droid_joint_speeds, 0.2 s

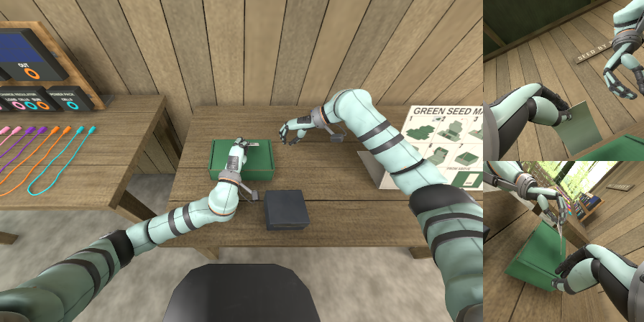R joints 52 48 -26 92 113 -86 -11, 545 -160 150, 4 13 -99, 31 94 14, 9, tips 13 27 104, 18 47 106, 4 49 106. L joints 35 23 -56 112 -44 -66 114, 509 -17 167, 84 -36 -39, -45 -9 -89, 0, tips 13 -39 104, 18 -45 105, 3 -46 105. Torso joints 221. Base. Head 0 44. Camera 152 -1 557, 60 0 -80, 0 -100 0

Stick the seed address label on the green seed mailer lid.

[0.31, -0.33, -0.05, -0.63, -0.12, 0.09, -0.19, 1.00, 0.000, 0.011, 0.000, 0.000, -0.017, 0.001, 0.000, -0.016, -0.002, -0.01, 0.00, 0.00, 0.01, 0.00, -0.01, -0.01, 1.00, 0.000, 0.000, 0.000, 0.000, 0.000, 0.000, 0.000, 0.000, 0.000, 0.000, 0.000, 0.000, 0.00, 0.00, 0.00]
